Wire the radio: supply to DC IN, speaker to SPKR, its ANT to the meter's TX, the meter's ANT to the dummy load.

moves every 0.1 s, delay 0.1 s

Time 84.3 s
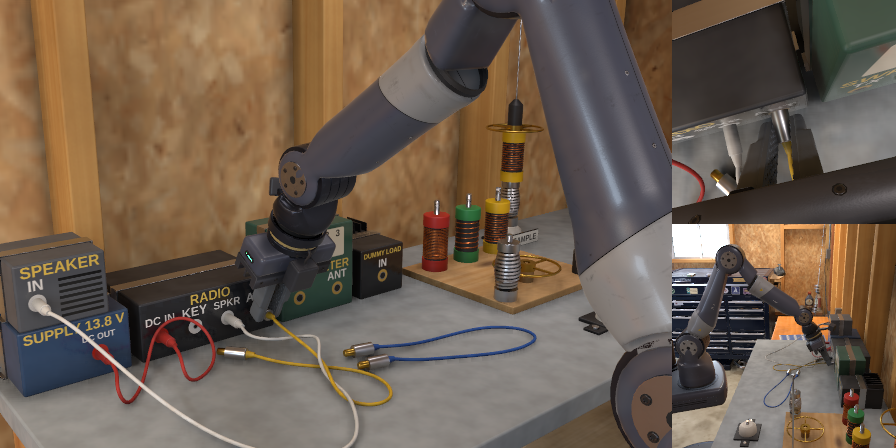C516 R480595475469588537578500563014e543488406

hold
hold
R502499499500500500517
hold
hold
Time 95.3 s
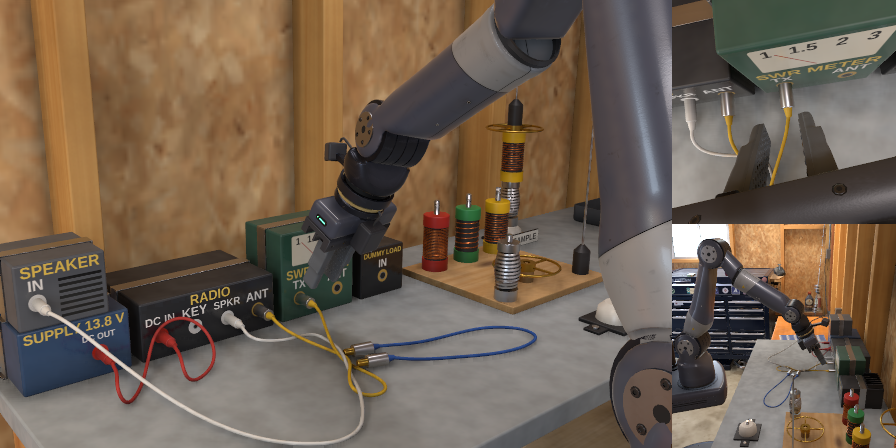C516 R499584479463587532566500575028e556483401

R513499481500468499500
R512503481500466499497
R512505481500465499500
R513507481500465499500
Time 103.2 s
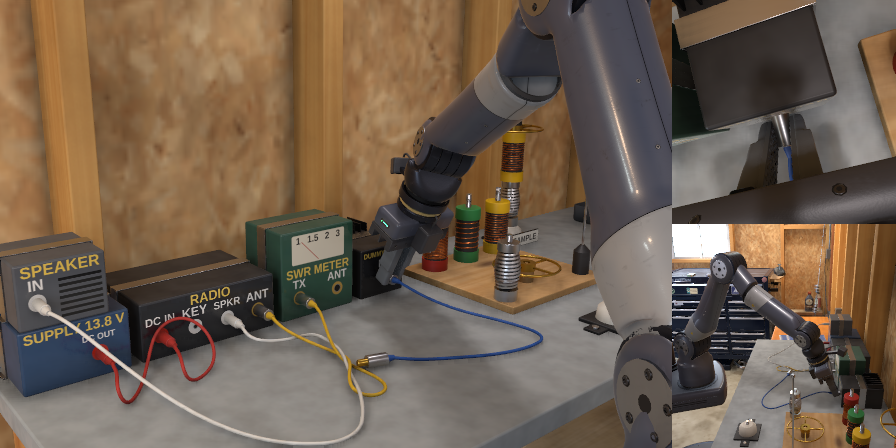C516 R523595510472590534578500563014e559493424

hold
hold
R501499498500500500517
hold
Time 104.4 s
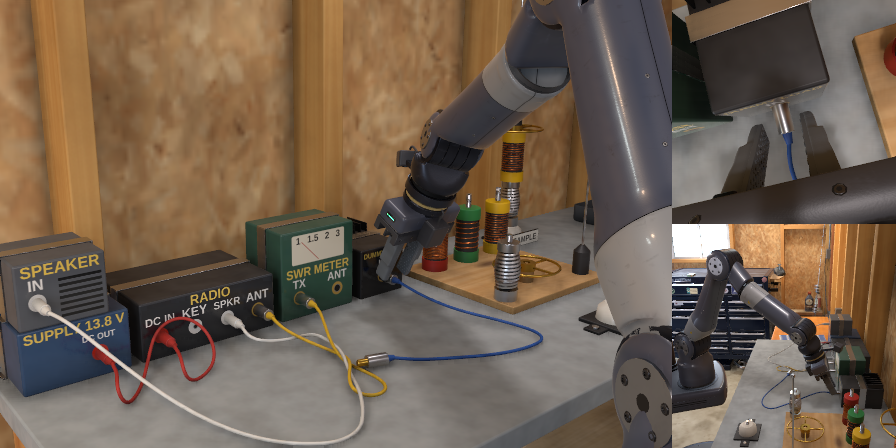C516 R525591508471589535578500563031e560490420

R503480474500488500500
R499485466500481500500
R495491458500474500497
R492496452500469500500
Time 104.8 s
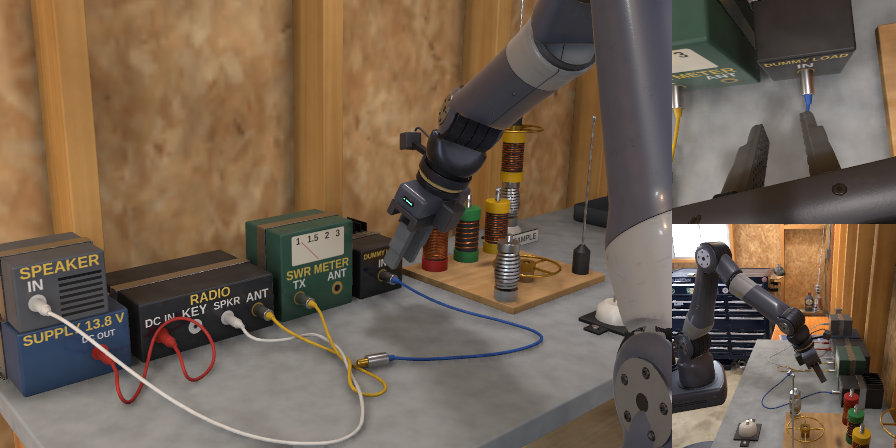C516 R525583495464589528562500579031e564485411

R490500450500467500500
R490503451500466500500
R490505452500466500500
R490508453500467501500
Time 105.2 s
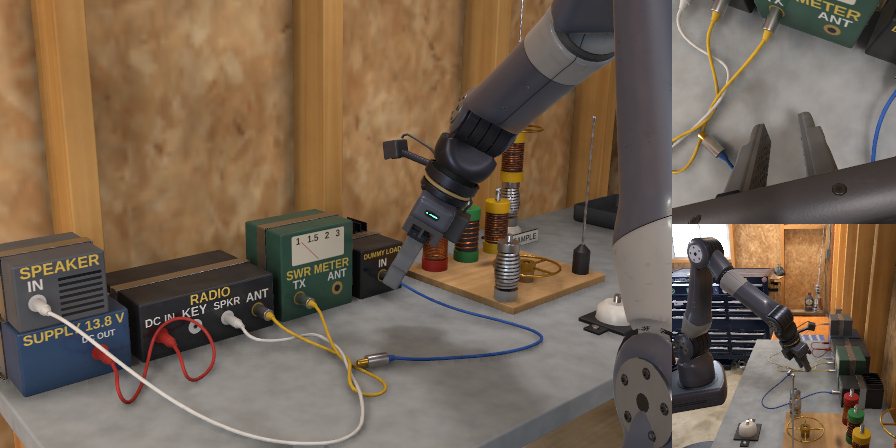C516 R521583474455589508517500599028e566482403

R490510454500467501500
R491510460499470500500
R493509467499475500500
R496507476500482500500
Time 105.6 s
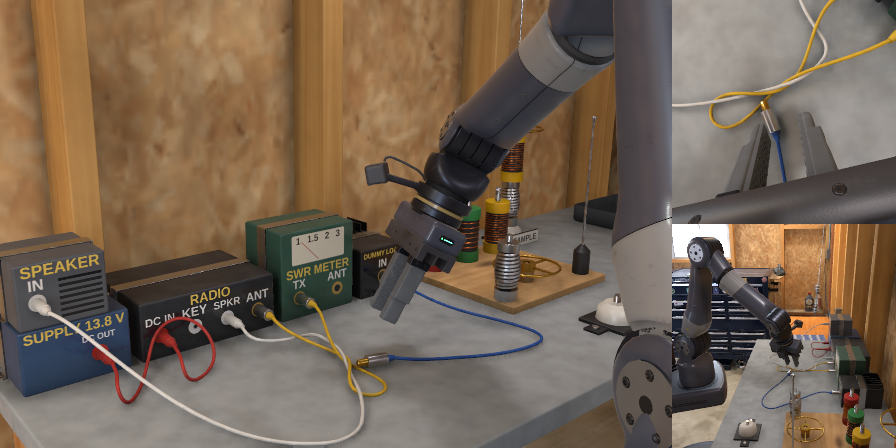C516 R517587455456589486470500595028e565481401

R498503485500489500500
R499501493
hold
hold
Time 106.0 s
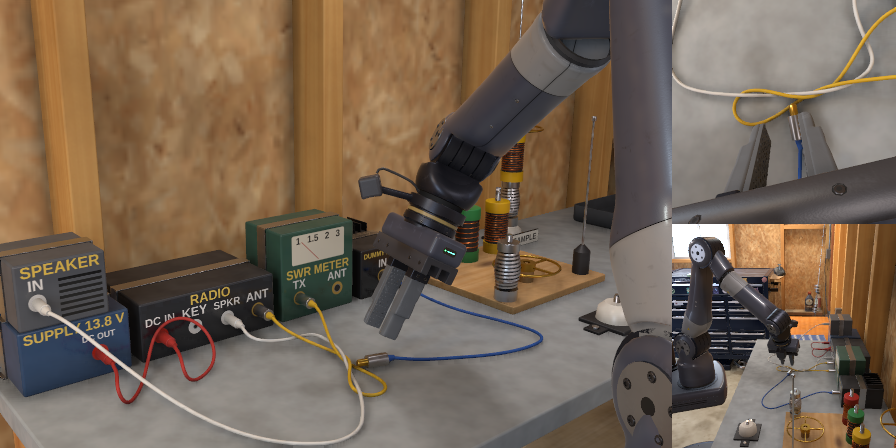C516 R516589449458588480457500590028e563481401

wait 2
R500503502500501500500
R499509504500503500500
R499515505500504500500
R499520505500504500500
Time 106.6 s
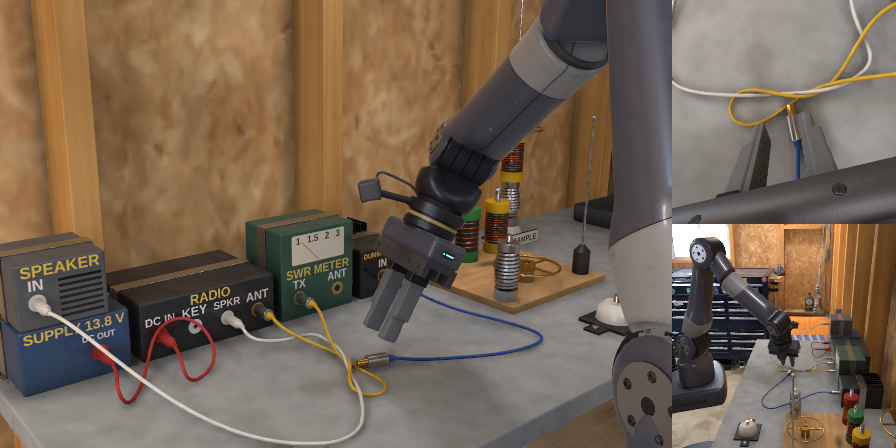C516 R516591450457588481459500591028e563482402

R499519503500503500500
R500516501
R500510500
R500506500
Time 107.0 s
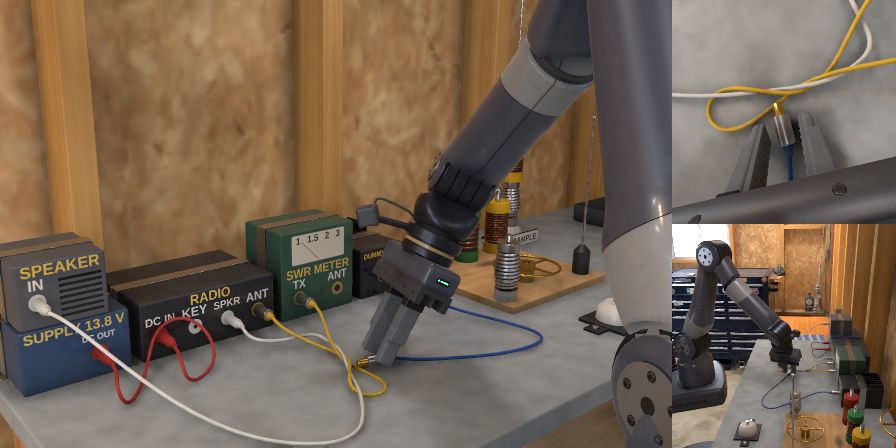C516 R515599452457588482463500593028e561484408

hold
R500501499500500500472
hold
hold
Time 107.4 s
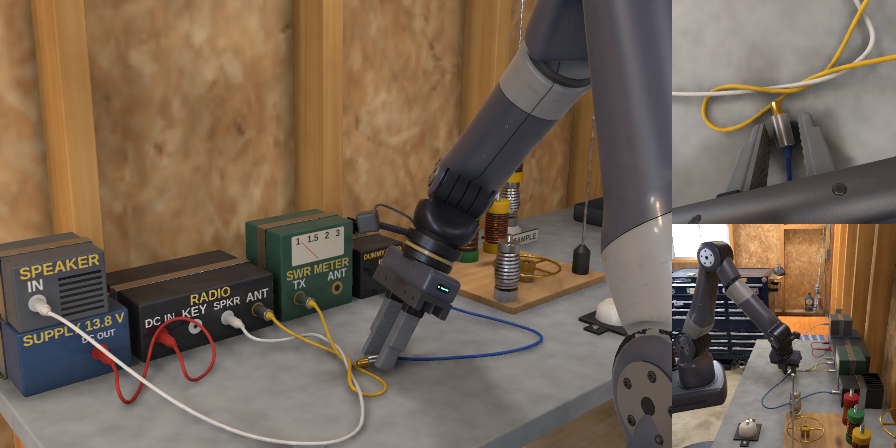C516 R515600452457588482463500593023e561485409

hold
R500501501
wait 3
R501498501500501500500
R502494502500502500500
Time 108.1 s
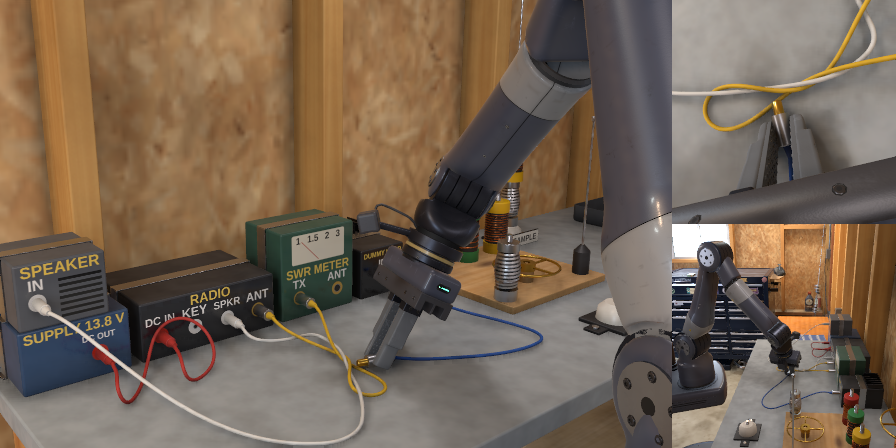C516 R515600451457588482463500593014e561485409

R504486503500504500500
R505481505500507500500
R504480510500512500500
R503480516500518500500
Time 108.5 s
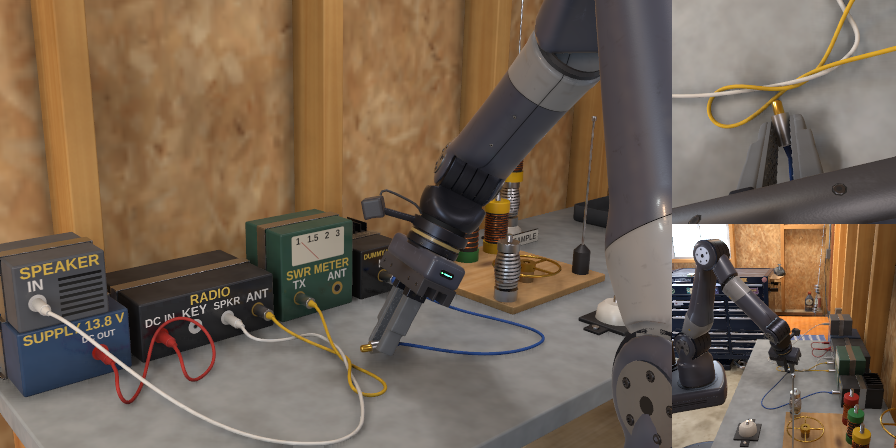C516 R517595453455588485469500595014e563483405

R501483520500522500500
R499485524500525500500
R498487526500527500500
R498488527501528500500
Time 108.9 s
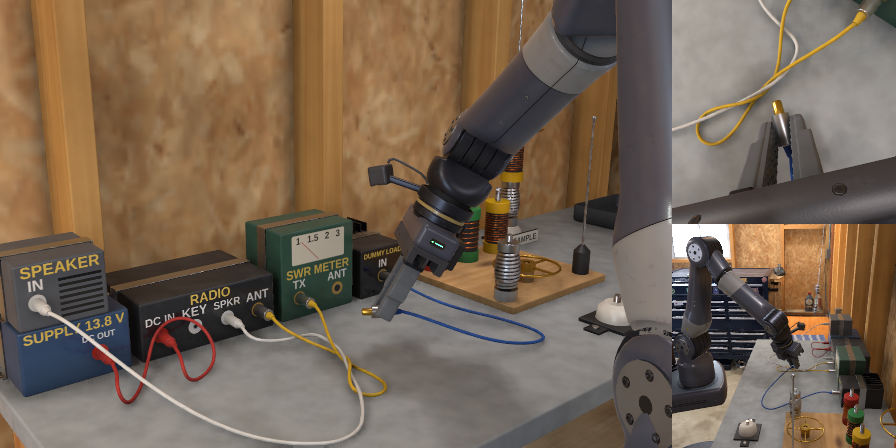C516 R517587462453588500501501600014e565481400

R496488528501528500500
R494489529500527500500
R492490531500527500500
R492491532500527500500
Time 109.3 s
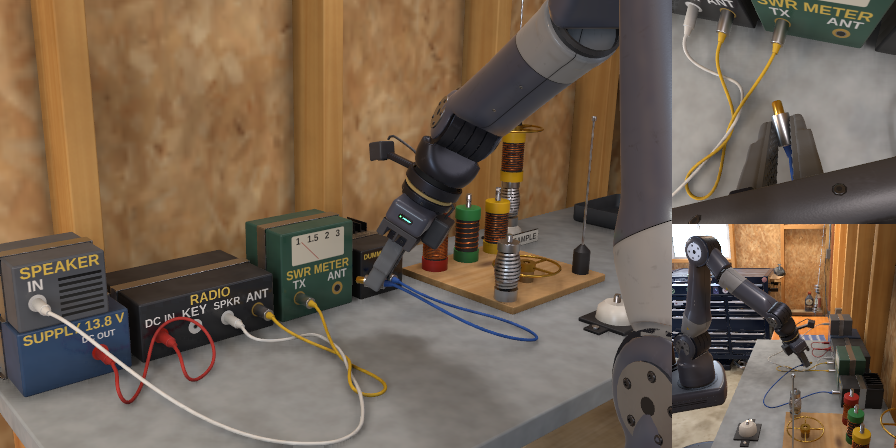C516 R515582474458589519542500591014e564480398

R492492530500525500500
R493493526500522500500
R495494518500516500500
R497496511500510501500
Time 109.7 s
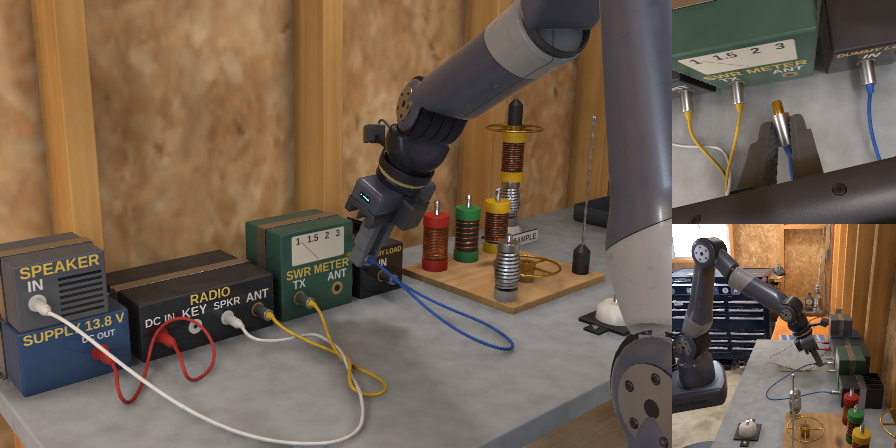C516 R512579487468589533572500570014e561482402

R499498505
R501499501500501500500
R501500500
hold
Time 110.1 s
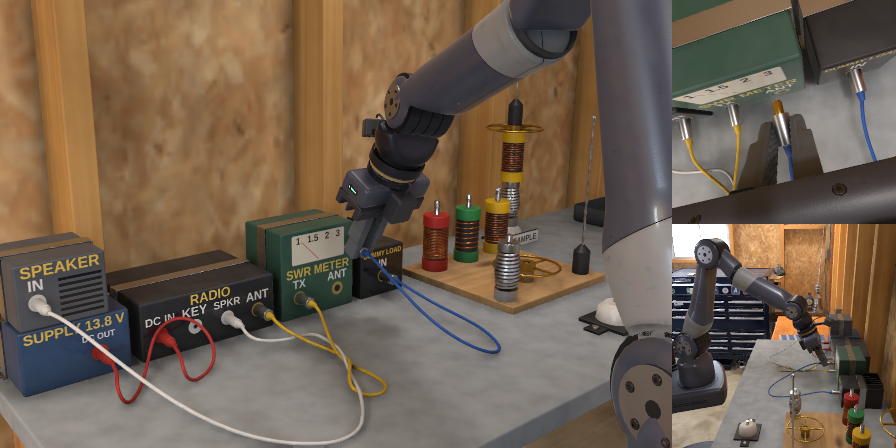C516 R511578491471589536578500563014e560483403

hold
R500503500
R500507500
R500514500
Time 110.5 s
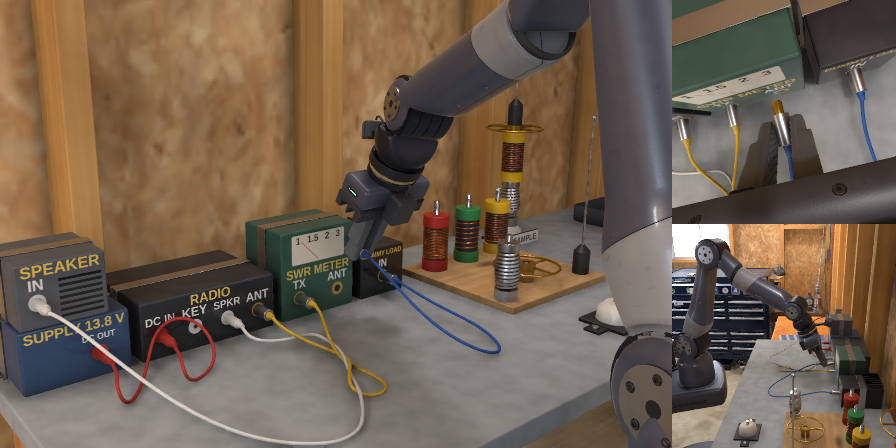C516 R511579491471589536578500563014e559483403

R499519501
R499522501
R499523501
R498521502
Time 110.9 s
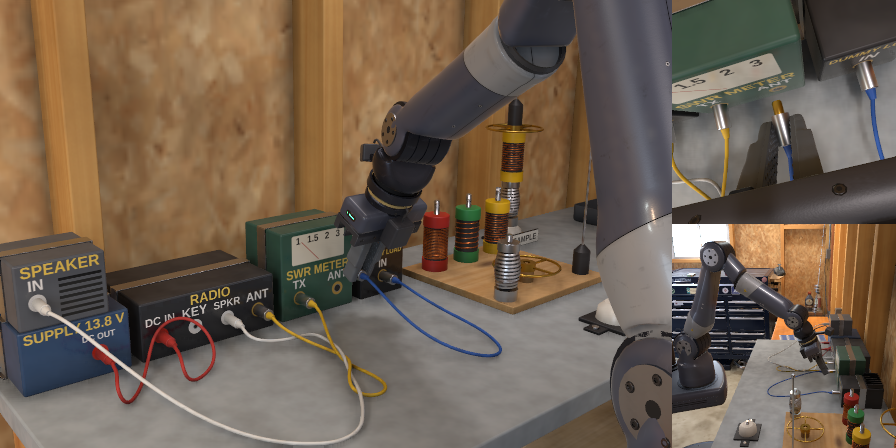C516 R511588491471589536578500563014e557485407

R497517503
R497511504
R496505505
R495500506
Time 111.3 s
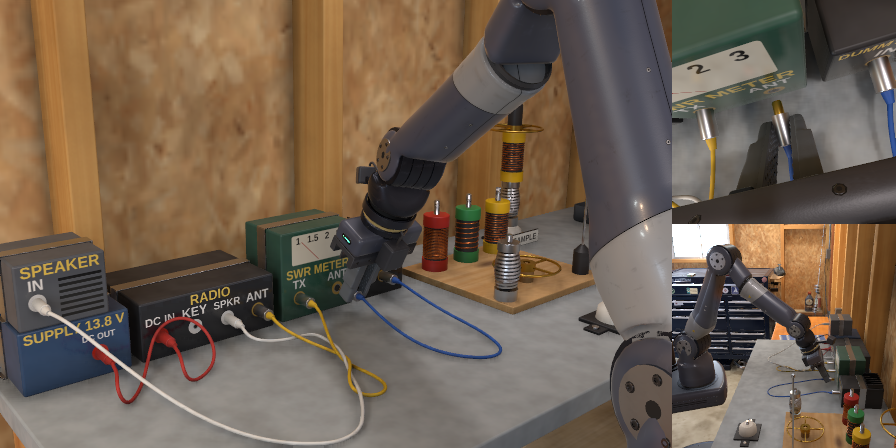C516 R509595493471589536578500563014e555487413

R495499506
R495499506
R494499507
R493500508
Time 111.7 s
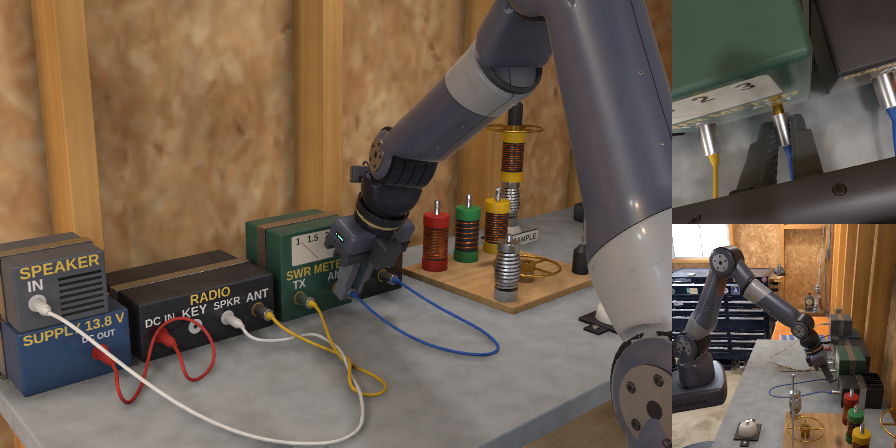C516 R507595495471589535578500563014e553489415

R492500509
R492500510
R493500508
hold
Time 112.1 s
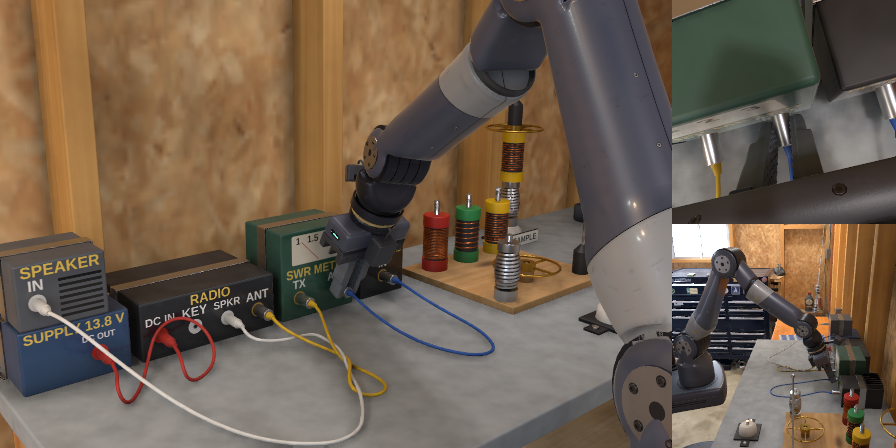C516 R506595497472590535578500563014e552490416

hold
R495500505
R497500503
R499500501
R501500499501500501500
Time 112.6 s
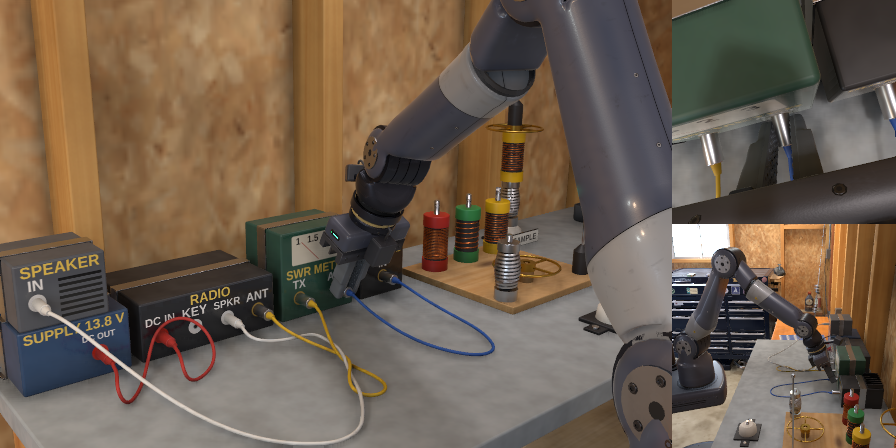C516 R506595497472589535578500563014e552490416

R501500498
hold
hold
R501500498500500500517
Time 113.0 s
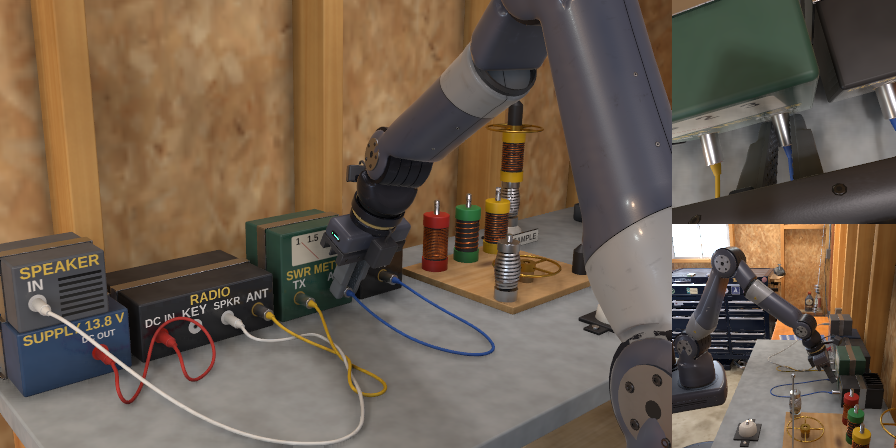C516 R506595497471589536578500563014e553489416

hold
hold
hold
R500499500
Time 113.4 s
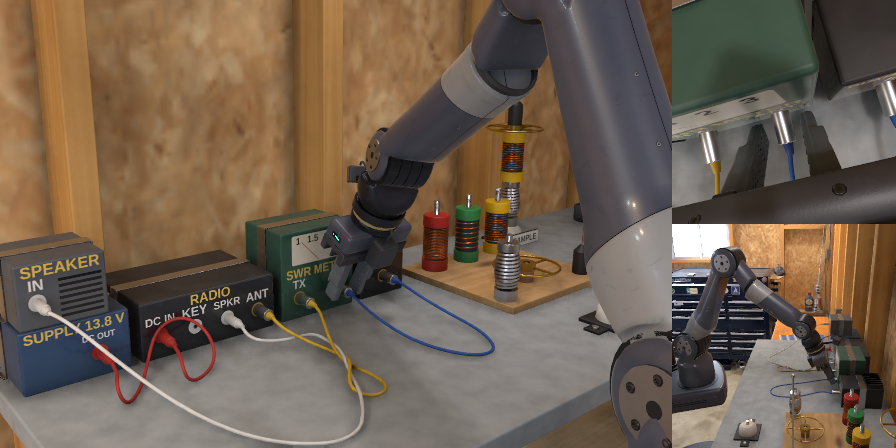C516 R506595496471589536578500563031e553489415

hold
R501498499
R502496498
R504490496
R506484493
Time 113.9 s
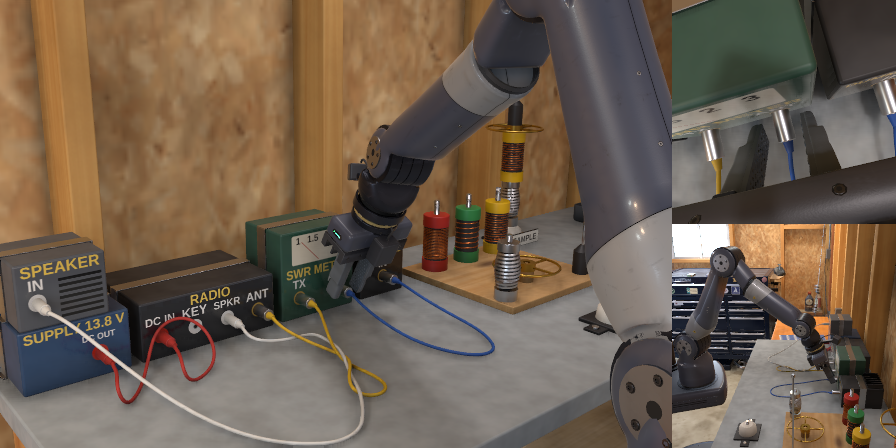C516 R507594496471589536578500563031e553489415

R509477488500500500505
R513473483
R517470480500500500513
R520469477
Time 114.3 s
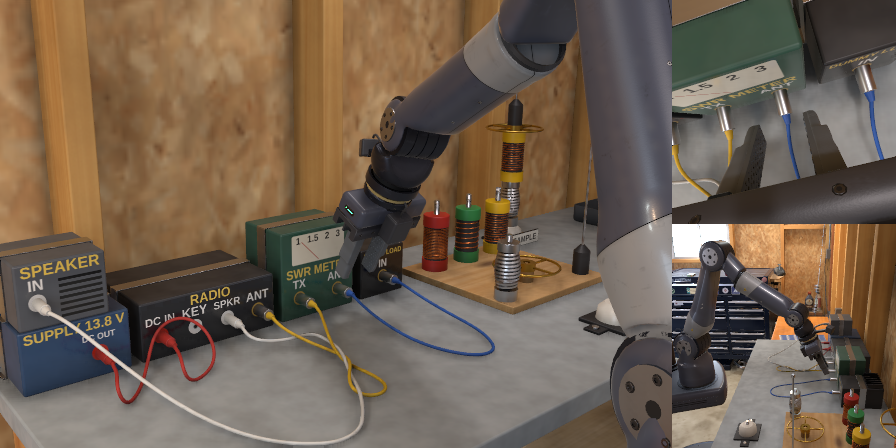C516 R511583490471589536578500563040e558484407

R520472476500500500512
R518476477
R515482481499500500504
R511488487
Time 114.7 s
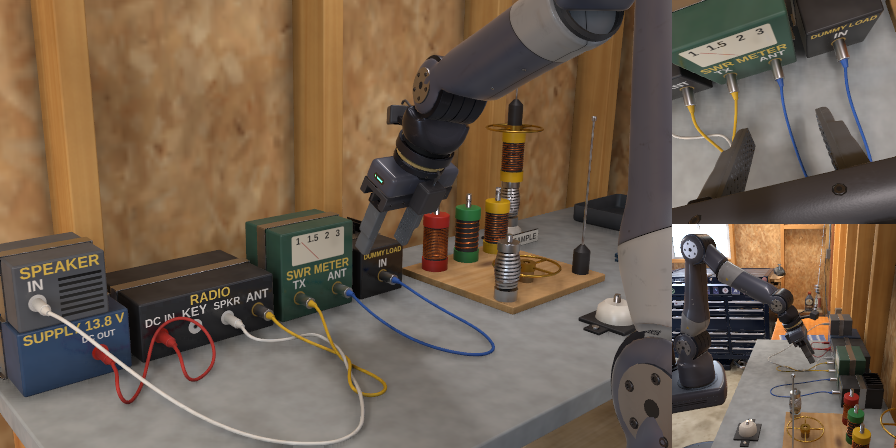C516 R519571480471589536578500563059e566479392

R506493493
hold
hold
hold
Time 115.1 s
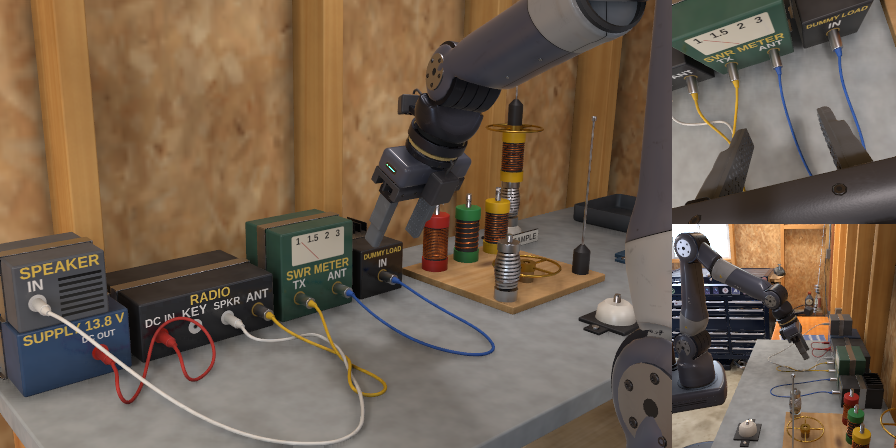C516 R522569478471589535578500563059e568478387

hold
hold
hold
hold
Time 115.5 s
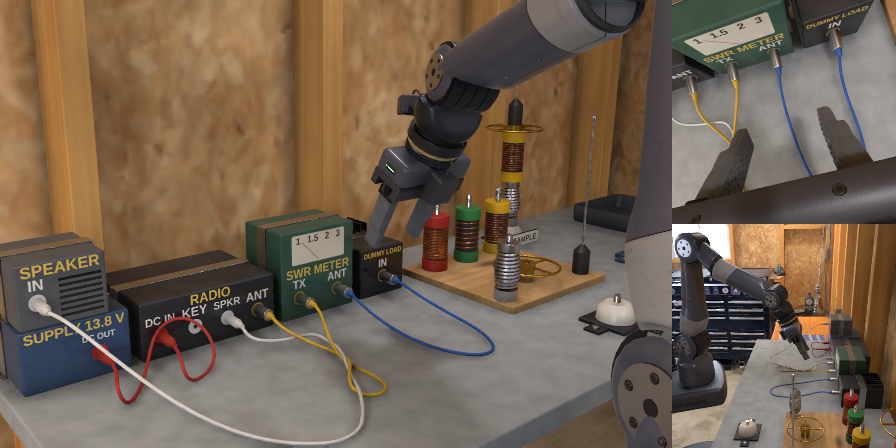C516 R521569478471589535578500563059e568478387

hold
hold
hold
hold
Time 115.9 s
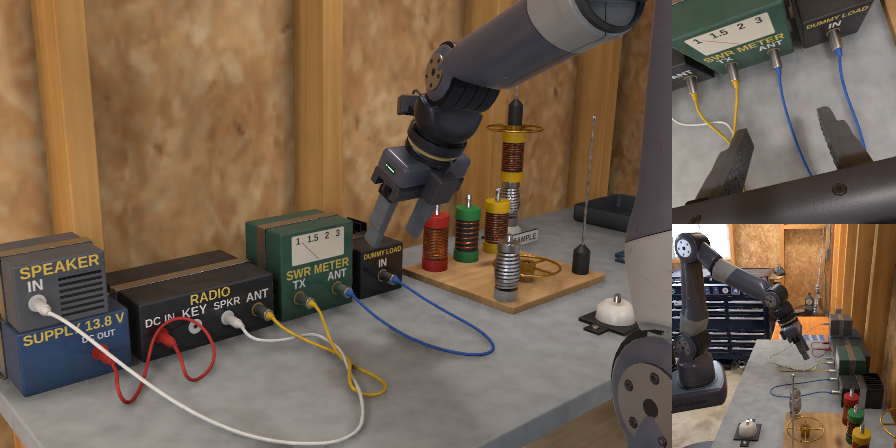C516 R521569478471589535578500563059e568478387

done
